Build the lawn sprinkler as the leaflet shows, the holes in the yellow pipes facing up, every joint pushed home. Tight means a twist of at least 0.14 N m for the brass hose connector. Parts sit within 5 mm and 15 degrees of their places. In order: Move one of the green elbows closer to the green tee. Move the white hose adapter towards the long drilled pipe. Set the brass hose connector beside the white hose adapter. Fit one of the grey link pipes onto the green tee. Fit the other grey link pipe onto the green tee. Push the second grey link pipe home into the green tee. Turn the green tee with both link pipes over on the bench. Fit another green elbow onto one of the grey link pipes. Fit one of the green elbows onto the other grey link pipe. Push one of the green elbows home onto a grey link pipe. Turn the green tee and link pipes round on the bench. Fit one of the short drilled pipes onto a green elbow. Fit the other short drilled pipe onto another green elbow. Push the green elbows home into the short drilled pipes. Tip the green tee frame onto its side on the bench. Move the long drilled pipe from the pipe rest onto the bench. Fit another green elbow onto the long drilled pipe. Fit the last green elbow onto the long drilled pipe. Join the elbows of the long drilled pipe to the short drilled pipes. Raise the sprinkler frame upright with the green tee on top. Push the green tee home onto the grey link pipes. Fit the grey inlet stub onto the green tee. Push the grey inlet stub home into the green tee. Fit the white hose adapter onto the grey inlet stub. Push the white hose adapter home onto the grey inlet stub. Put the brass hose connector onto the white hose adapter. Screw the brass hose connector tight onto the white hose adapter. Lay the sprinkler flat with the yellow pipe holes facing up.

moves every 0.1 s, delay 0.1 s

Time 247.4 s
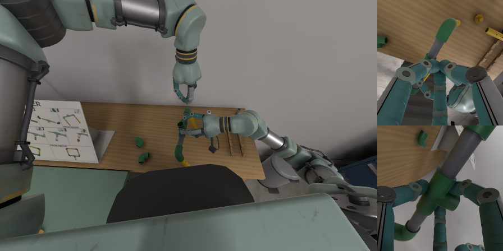C554 R498607323405530513471405504030t500474646i517510646m480511645e610612285 L501585342499600499564501577000t500507647i506495647m493496647e441510306 E493553

R531498495503501521500 L522517504
R525500496503501517500 L519514502501499499500
R519501497502501513500 L517512501
R513500497502500509500 L516511501t500497498
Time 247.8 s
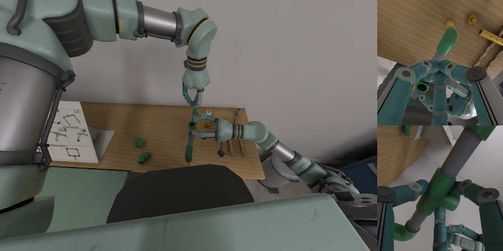C554 R508606322401508515492400502030t500474646i517510646m480511645e617614269 L508591344499600500563501578000t500507647i506495647m493496647e449515309 E493553

R508500498501500506500 L516510501
R505499498501500504500 L513509501
L508505500
hold
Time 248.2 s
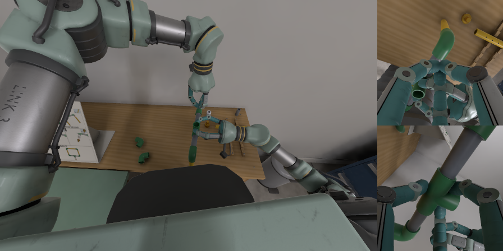C554 R511606322401501515499400501030t500474646i517510646m480511645e617617263 L513595345500600500563500578000t500507647i506495647m493496647e454518310 E493553

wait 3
Li495502497
R498499498
R497499498 L497498498
hold
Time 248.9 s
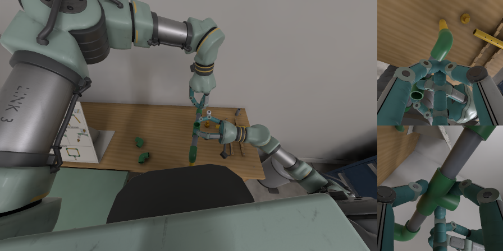C554 R511606322401500515500400501030t500475646i517511646m480511645e617618263 L514595345500600500563500578000t500507647i506495647m493496647e454519310 E493553

hold
hold
hold
L499508500
L500517501
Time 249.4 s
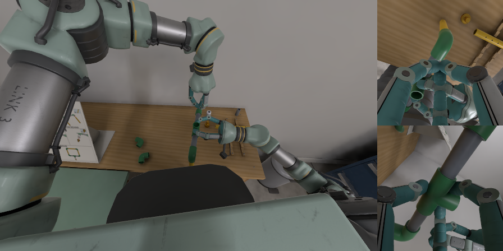C554 R510606322401501515500400501030t500475646i517511646m480511645e616618263 L513595345500600500563500578000t500507647i506495647m493496647e454519310 E493553

L500521501
Ri464473465m537477469 L499520500
R498499499 L499517500
R499501500 L499516499
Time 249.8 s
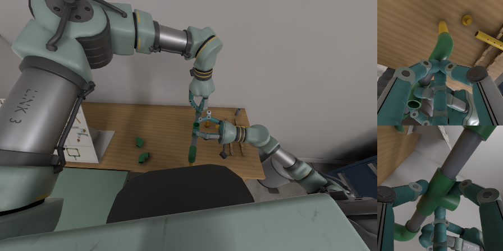C554 R510606322401501515500400501030t500475646i517510646m480511645e616618263 L514601345500600500563500578000t500507647i506495647m493496647e454523312 E493553

R499503501500500500500 L499518500
R499505502499500500500 L499523501
R499507502 L500528502t500487492i484509490m516509490
R499507501498500500500 L500531501t500491496i489506495m510505495
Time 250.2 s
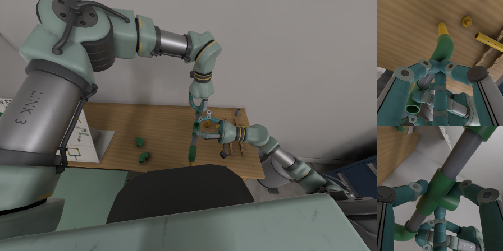C553 R511607323401501515500400501030t500475646i517511646m480511645e616618264 L514602347500600501562499578000t500507646i505496646m493496646e455524313 E493553

R499506500 L499529499t500493497i492505497m507504497
Lt500493498
R498503498499499500500
hold
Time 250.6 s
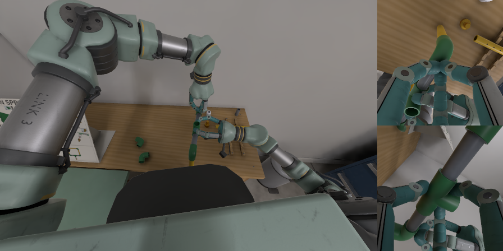C553 R511608324401500516500400502030t500475645i516512645m479511645e615619264 L514604348501600502562498578000t500506646i505496645m494497645e455526314 E493553

Li492506498
hold
L498523495
R498499497t500535479i466471466m538478470 L498517495
R498495497 L498510496
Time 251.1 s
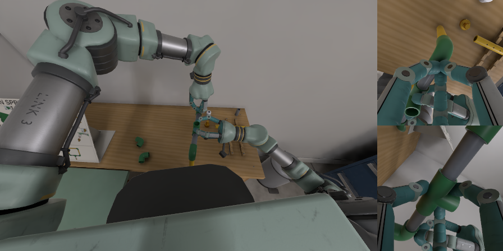C553 R511608325401500515500400502030t500475645i516512645m479511645e615619264 L514604348501600502562498578000t500506646i504496645m493497645e455526314 E493553

L498503496
Rt500534480 L498495495
L498482489t500491496i492506496
L496471481t500490495i491506494m510504495
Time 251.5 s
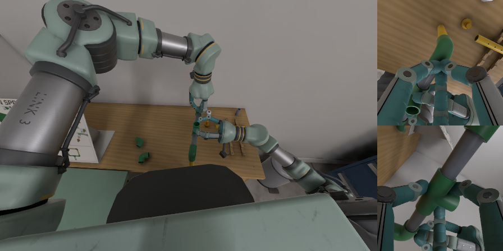C554 R511608323401501515500400503030t500474646i516511645m480511645e616618263 L514603347500600500563500578000t500507648i504497647m492497646e455525312 E493553

L494469463t500489495i489507493m511505494
L490476446t500488494i488508492m512506493
L488485433t500488494i487509492m513506493
L487490427t500487493i486510491m514507492
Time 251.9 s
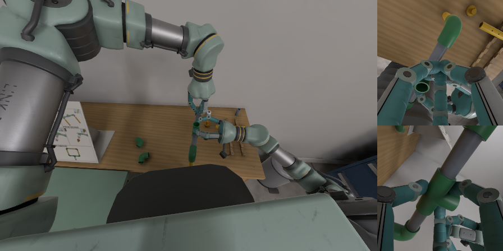C554 R511607323401500515500400503030t500474646i517510646m480511645e616618263 L512596336500600500563500578000t500506647i504496647m493497646e451517310 E493553

L487492425t500486493i485510490m515508491
L487493426t500488494i487509492m512506493
R499498499 L488495432t500495497i495504497m504502498
L489499442
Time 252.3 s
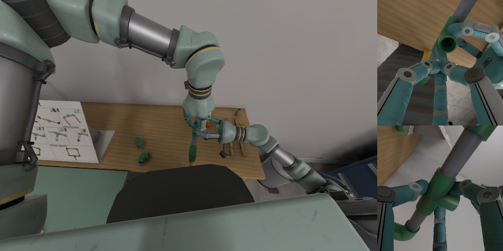C554 R511607323401500515500400503030t500474646i517510646m480511645e616618263 L509593311500600501563499578000t500506648i505496647m493497647e443509306 E493553

L492508460t500495497i495504497
L495516476t500495497e504505503
L497516489i495503497
L499510495
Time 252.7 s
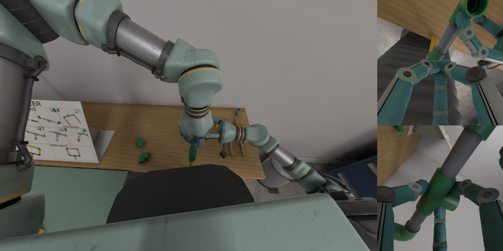C553 R511607323401500515500400503030t500474646i517510646m480511645e616618264 L507596301500600501562500578000t500507647i505496647m492497647e443508305 E493553

Lm504502497
hold
Lt500495497
hold
Ri465471465m536479471 L499500499
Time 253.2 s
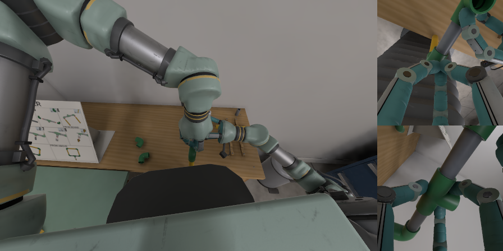C554 R511607323401500515500400503030t500474646i517510646m480511645e616618264 L507598300500600500563500578000t500507647i505496647m492496646e443509306 E493553

L498504498t500496498i496503497
L498508497
L498510497
R499499499501500500500 L498511497
R499500498 L498513497
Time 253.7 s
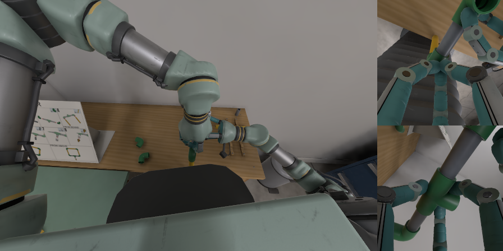C554 R511607323401500515500400503030t500474646i517510646m480511645e616618264 L507600300500600500563500578000t500507647i505495647m492496646e444511307 E493553

R499502497502500500500 L498516496
R498505495503500499500 L498520494t500490495i488507493m512506494
R498507493504500499500 L498525492t500477485i473516478m527515479
R498508493504500499500 L498530492t500472480i467520469m533518470
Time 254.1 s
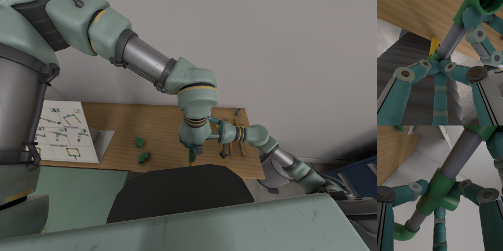C553 R511608323401500515500400501030t500474646i517510645m480511645e616619263 L507603300500600501562499578000t500506646i505495646m492496646e444512308 E493553

R498507494 L498532493t500472480i467521468m532518470
R498505495 L497529493t500472480i467521468m533518469
R499499500500500500500 L499499500500500500500t500472480i466522467m533519469
Rt500536478i467470466 L499499500t500471479i465522466m534519468
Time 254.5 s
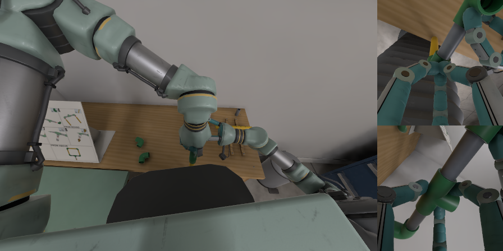C553 R511610322401500515500400498030t500475645i516511645m479511645e615620262 L507605300501600503562497578000t500504645i504495645m494497645e445513309 E493553

Lt500470478i465523464m535519466
Rt500535479 Lt500469477i464524463m536520465
Lt500469476i464524461m537520463
Lt500468475i464524460m537520462
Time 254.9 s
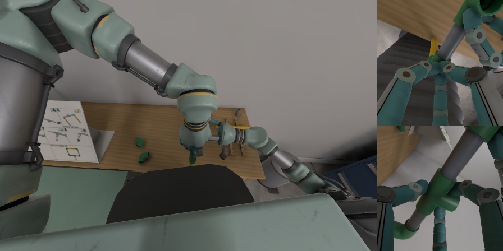C553 R511609322401500515500400499030t500474646i516511645m480511645e616619262 L507604299501600502562498578000t500504646i503495646m493497645e445513308 E493553

R499499499 L500499499t500475481i470520469m531517471
L499497499t500499495i493507491m509504491
L496488499t500520500i519492500m485490500
L490476500t500525501i525488502m479486502
L475473503t500523502i523488503
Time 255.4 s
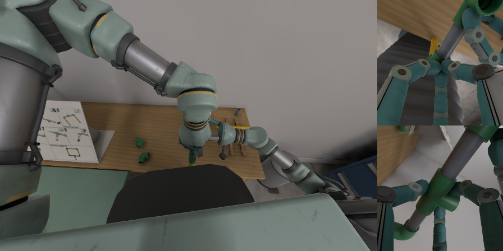C554 R511609322401500515500400499030t500474646i516511645m480511645e615619262 L506602299501600502562498578022t500521646i515491645m484491645e443511307 E493553

L457478506
L441488509m495497500
L433494511
R496498500501500498500 L430497511499500500500
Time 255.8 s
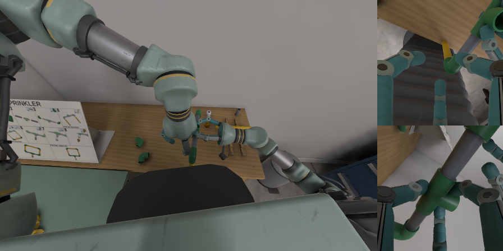C554 R511609322401500515500400499030t500474646i516511645m480511645e616619262 L491596302501600502562498578049t500533646i528484647m472484647e427508302 E493553

R493497501500500496500i467469466m537480472 L430498511
R487495503500499492500 L430498511e434503470
R481493505499498488500 L430498511e437503466
R473492507499497484500 L429499511e441505463
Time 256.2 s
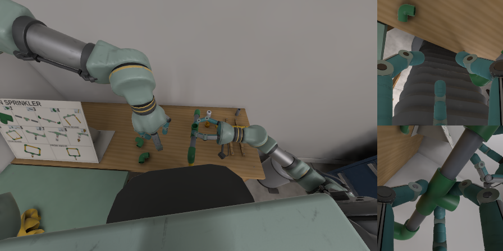C554 R508609323401507514493400500030t500474646i517510645m480511645e617616267 L470596306501600501562498578050t500533646i529484647m472484646e406509293 E493553

R467493508499497480500 L429499511
R463497509499497478500 L429499511
R462500509499497476500 L429498511499500501500
R462503509499497476500 L432498510
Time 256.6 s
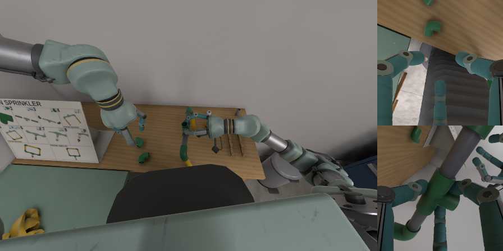C554 R499608325404525510475403500030t500474646i517509645m481511645e615611281 L451596309501600501562499578050t500533646i529484647m472484646e392511284 E493553

R463505508499497475500 L436498509e461518464
R464508508499497475500 L446499508e468519470
R464510507499496475500i466471467m535479473 L457499506e475519477
R465513506500496475500 L472499504e485514487
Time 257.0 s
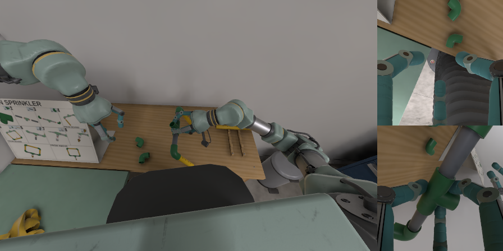C554 R486612328415553506447415501030t500474646i518509645m481511645e599604303 L430596312501600500562500578050t500533646i529484647m472484646e377517269 E493553

R467515505500496476500
R469517503500496476500 L495498500
R470519503500496476500
R472521502501496476500
